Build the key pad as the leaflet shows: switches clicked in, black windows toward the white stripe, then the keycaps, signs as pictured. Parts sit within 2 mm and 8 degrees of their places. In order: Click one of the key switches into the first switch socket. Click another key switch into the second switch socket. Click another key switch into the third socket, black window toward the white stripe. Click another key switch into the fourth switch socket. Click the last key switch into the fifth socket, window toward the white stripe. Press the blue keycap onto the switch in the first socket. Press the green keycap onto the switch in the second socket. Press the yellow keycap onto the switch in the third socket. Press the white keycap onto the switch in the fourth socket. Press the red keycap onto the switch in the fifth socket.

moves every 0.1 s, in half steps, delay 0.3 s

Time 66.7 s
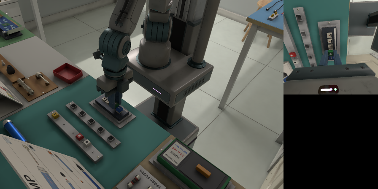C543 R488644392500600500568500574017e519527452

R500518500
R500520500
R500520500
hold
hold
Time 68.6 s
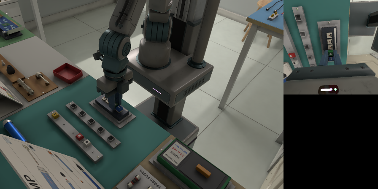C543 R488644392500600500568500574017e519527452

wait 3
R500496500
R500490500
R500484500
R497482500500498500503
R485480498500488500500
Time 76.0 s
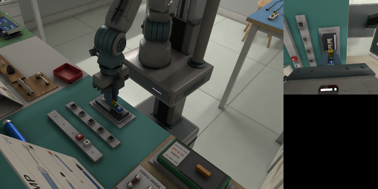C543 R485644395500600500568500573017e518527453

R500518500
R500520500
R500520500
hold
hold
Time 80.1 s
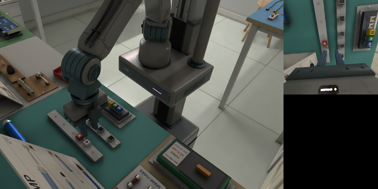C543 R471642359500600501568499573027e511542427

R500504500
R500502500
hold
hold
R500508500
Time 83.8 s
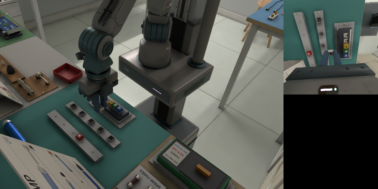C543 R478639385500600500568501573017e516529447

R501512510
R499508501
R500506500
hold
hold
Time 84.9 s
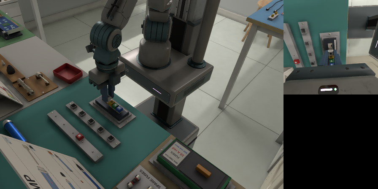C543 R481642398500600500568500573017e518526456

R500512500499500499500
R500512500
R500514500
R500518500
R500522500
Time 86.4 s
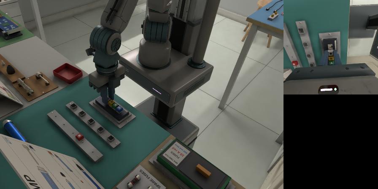C543 R481645398500600500568500573017e517527454

hold
R500502500
R500506500500500500510
R500504500500500500507
R500502500
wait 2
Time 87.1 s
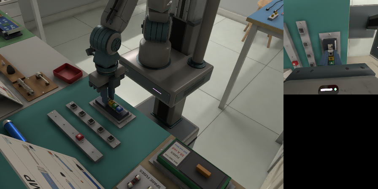C543 R481645398500600500568500573027e517527454

hold
R501496501
R500490500
R500484500
R499482499500500500503
R494480487
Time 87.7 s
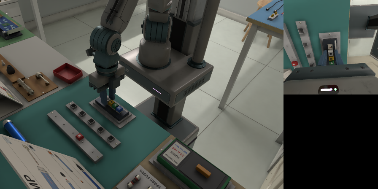C543 R481645398500600500568500573024e517527454

R483480469
R469482442
R460488418500502500500
R453496405
R452504404
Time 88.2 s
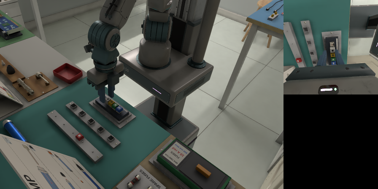C543 R480640396500600500568500573027e517527454

R452510404e479550417
R455514407
R465522427
R476524452
R487522477
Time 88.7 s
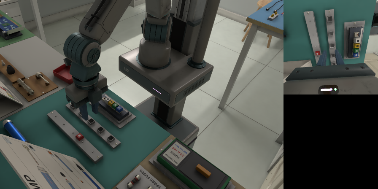C543 R469640373500600500569500573027e512536436

R496516490
R500510500
hold
R500502500500502500500
hold
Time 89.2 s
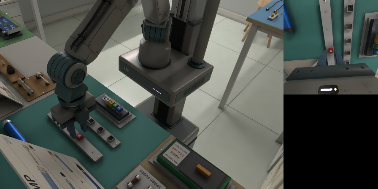C543 R464645362500600500569500573027e508544425

hold
hold
R500508503
R500514500500498500500
R500518500
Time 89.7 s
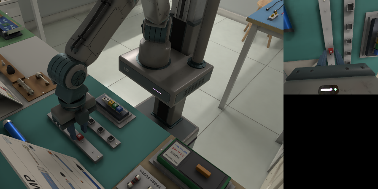C543 R464646362500600500569500572027e508544425

R500516500
R499512501
hold
R500502500
R500500500500500500494
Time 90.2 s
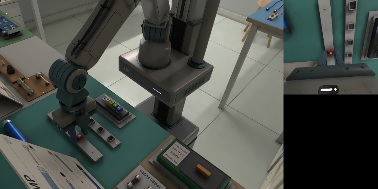C543 R464649362500600500569500573027e508545424

hold
R500500500500500500494
hold
R500500500500500500494
hold
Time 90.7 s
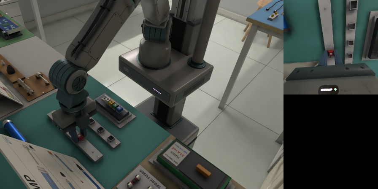C543 R464650362500600500569500573017e508546424

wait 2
R501498501500500500490
R501496501
R500492500
R499490501
R499486501
R500480503
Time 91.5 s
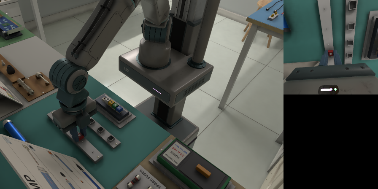C543 R464649362500600500569500573017e508546424

R505472514
R512468535
R524468567
R534474590
R538480603
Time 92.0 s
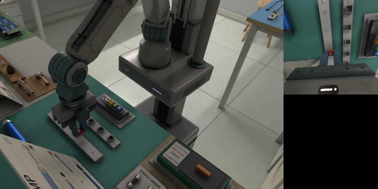C543 R464644364500600500569500573017e508544426

R538486606
R538494606
R536500601501498499500
R528506580
R518510553
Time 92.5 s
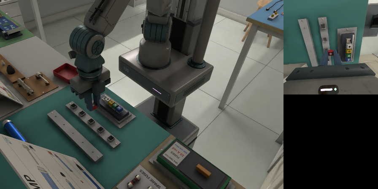C543 R472639387500600499569501573017e514531444

R510514526
R502512509
R500508500
R500504500
R500502500
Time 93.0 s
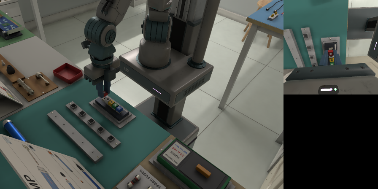C543 R478641402500600500568500573017e517526458

hold
hold
hold
R500502500
R500504500
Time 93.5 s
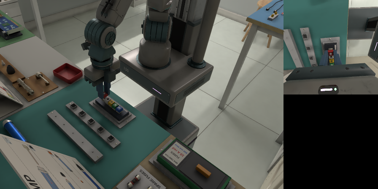C543 R478642402500600500568500573017e517526457

R500510500
R500512500
R500514500
R500512500
R500512500
R500512500
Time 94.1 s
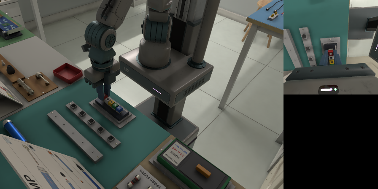C543 R478644401500600500568500573017e516526455

R500518500
R500522500
hold
hold
R500512500
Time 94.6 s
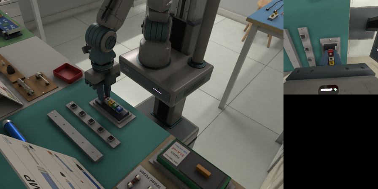C543 R478645402500600500568500573017e516527454

R499504501
R499498501
R499494501
hold
R500494500
hold
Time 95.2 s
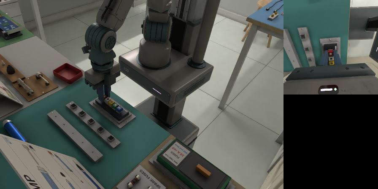C543 R478645402500600500568500573017e516527454

hold
hold
R500502500
R500506500500500500510
R500504500500500500507
hold
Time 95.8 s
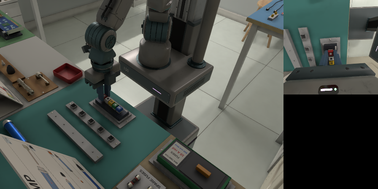C543 R478644402500600500568500573017e516527455

R500500500
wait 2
R500496500
R500488500
R500478500
R501466501500500500521
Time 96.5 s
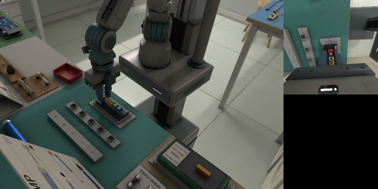C543 R478645402500600500568500573024e516527454

R511448498
R526430493500500500537
R543418488
R555414486500500500520
R557422486
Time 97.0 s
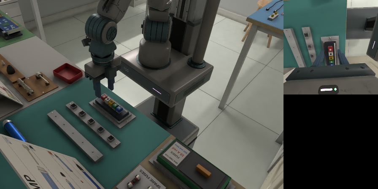C543 R478638401500600500568500573045e517525459

R555436486
R540456488
R526474493
R513488497
R504496499
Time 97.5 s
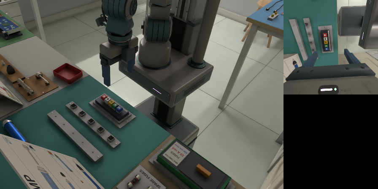C543 R492617398500600500568500573090e521522473

hold
hold
hold
hold
hold
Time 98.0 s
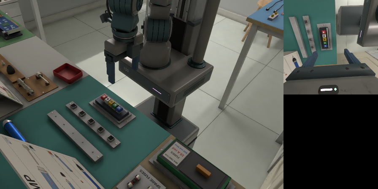C543 R495615397500600500568500573090e522522474

hold
hold
hold
hold
hold
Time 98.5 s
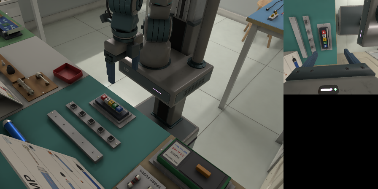C543 R494615397500600500568500573090e522522474

done
